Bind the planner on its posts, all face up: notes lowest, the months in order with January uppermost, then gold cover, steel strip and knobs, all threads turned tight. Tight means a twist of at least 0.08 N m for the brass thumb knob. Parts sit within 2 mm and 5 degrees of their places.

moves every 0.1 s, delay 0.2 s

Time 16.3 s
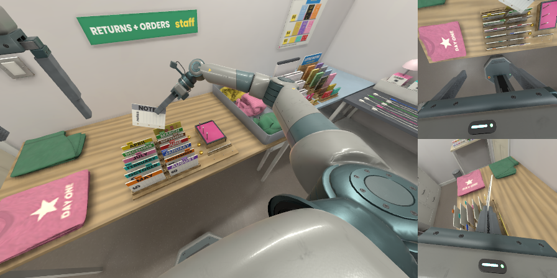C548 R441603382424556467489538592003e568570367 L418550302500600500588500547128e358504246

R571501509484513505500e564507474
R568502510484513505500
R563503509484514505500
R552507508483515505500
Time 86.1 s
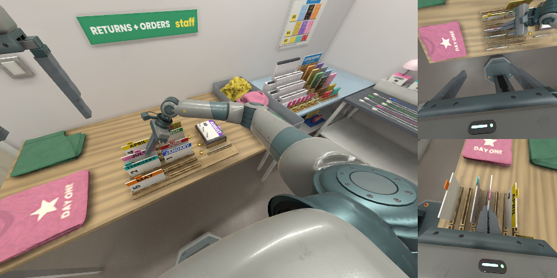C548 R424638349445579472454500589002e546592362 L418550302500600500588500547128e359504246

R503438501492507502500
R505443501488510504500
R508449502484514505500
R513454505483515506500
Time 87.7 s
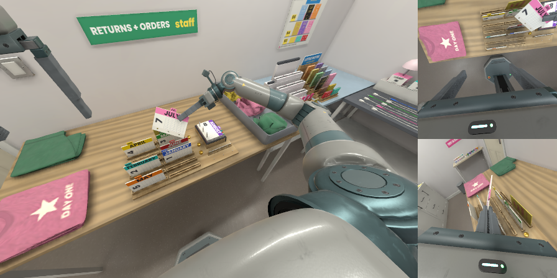C548 R468604372417547470499552585002e596586354 L418550303500600500588500547128e358504246

R542509522483515505500
R533514517483516505500
R525517514482516505500
R522518513482516505500
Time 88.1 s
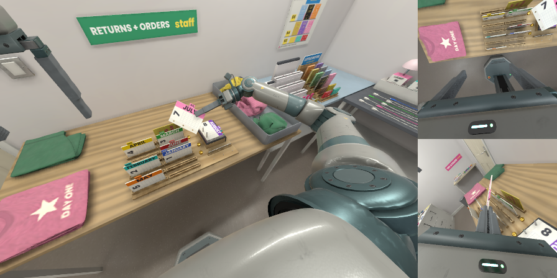C548 R485606381410537476509568573002e611586345 L418550303500600500588500547128e358504247

R522518513482516506500
R522519512482516506500
R522519512482516506500
R522519512482516505500
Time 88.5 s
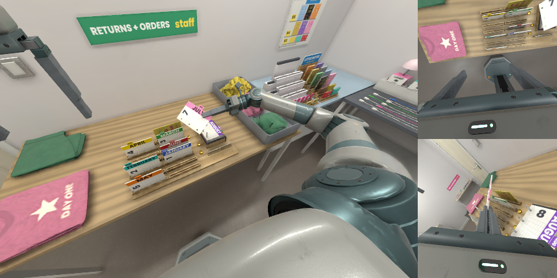C548 R493612386404527488517583553002e620589336 L418550303500600500588500547128e358504247

R521519513482516505500
R522520513482516505500
R522520513482517505500
R523520513482516505500
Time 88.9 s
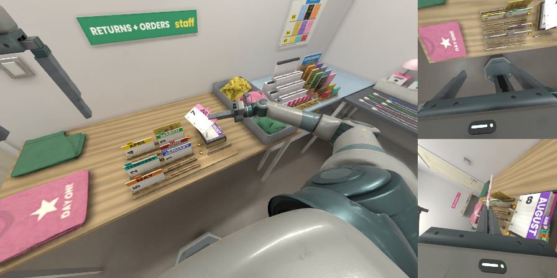C548 R499618390402521499519592534002e624590332 L418550303500600500588500547128e358504247

R522520513483516505500
R520520512484514505500
R514521508488510504500
R508520504493506502500
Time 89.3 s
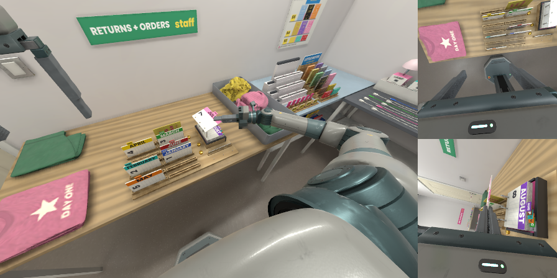C548 R507625394402517513518598512002e628592326 L418550303500600500588500547128e358504247

R503517501497503501500
R501513499
R500507499
hold
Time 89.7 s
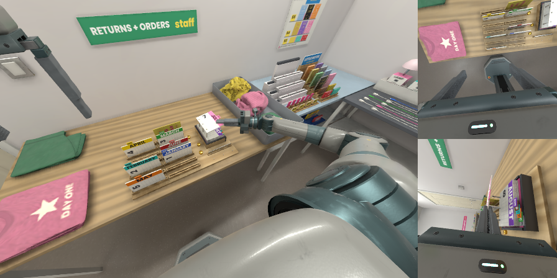C548 R510632396403515518516599502002e629595323 L418550303500600500588500547128e358504247

hold
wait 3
R500500499
R500501499
R500504499
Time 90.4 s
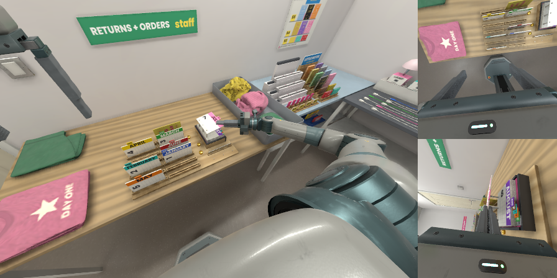C548 R510633396403515519516599502002e628597323 L418550303500600500588500547128e358504247

R500508499
R500511498
R500512498
R500510498
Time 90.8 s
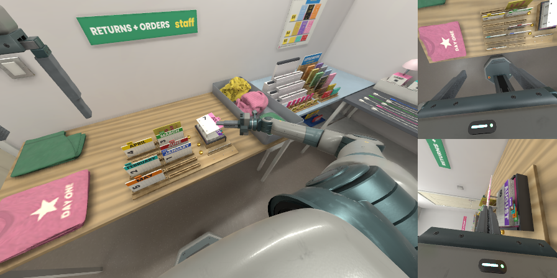C548 R510635397403515518516599502002e628598322 L418550303500600500588500547128e358504247

R500506499
hold
hold
hold
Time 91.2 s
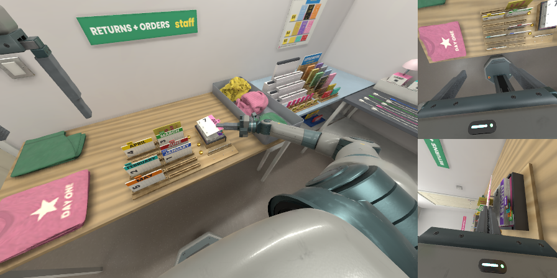C548 R510639396403515518516599502002e627600322 L418550303500600500588500547128e358504247

R500503499
R500508499501500499500
R499512499e496505501
R499512499500500499510e496505501
R499508498e497503502
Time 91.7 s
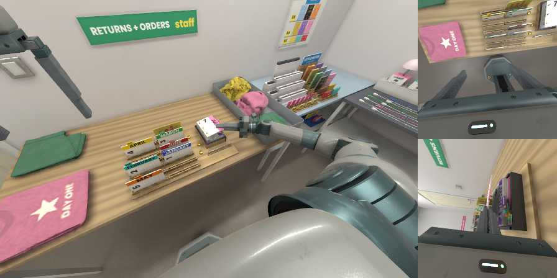C548 R510641397403516518516599503002e626601322 L418550303500600500588500547128e358504247

R500505498
R500501498
R501499498
R504498493
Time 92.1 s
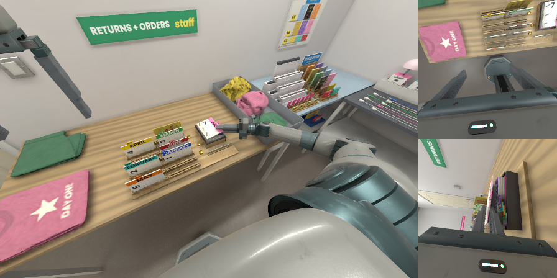C548 R510643396403516518517599502012e625602322 L418550303500600500588500547128e358504247

R509497486
R516496475
R521494467501500500503
R519490465504498499500
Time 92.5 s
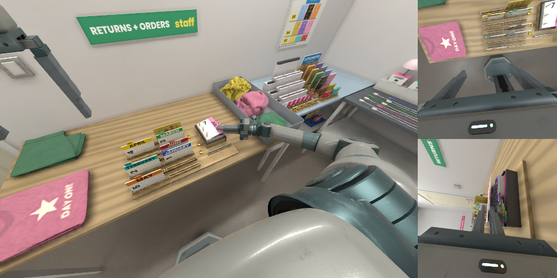C548 R512643394403516518517599502012e627601321 L418550303500600500588500547128e358504247

R514485469507494498504
R505479477512490497500
R497475484515486496504
R493472488518484495500
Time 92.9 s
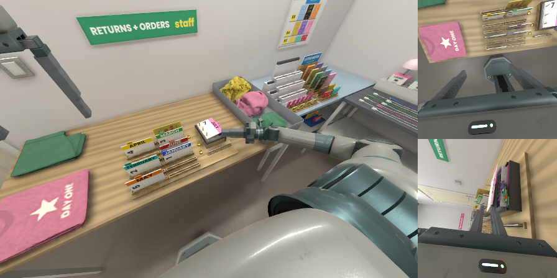C548 R517640385403517516518598507019e634595315 L418550303500600500588500547128e358504247

R490472490519483495500
R487474490519483494500
R481477490519483494500
R473482490519483494500
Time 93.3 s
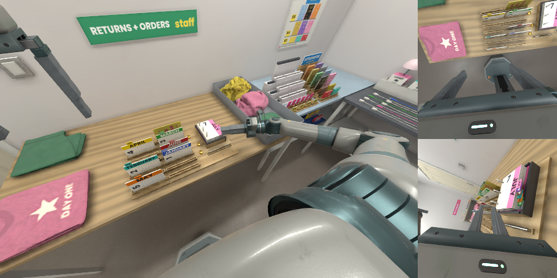C548 R515632381402520503520594529023e635589318 L418550303500600500588500547128e358504247

R466487490519483494503
R461491490519483494500
R460492491519483494500
R460492491519483494500
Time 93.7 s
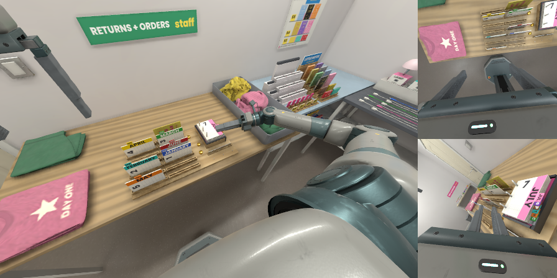C548 R507626378404527490518584552026e630589325 L418550303500600500588500547128e358504247

R460492491519483494500
R460492491519483494500
R460492491519483494500
R462493492519483495500
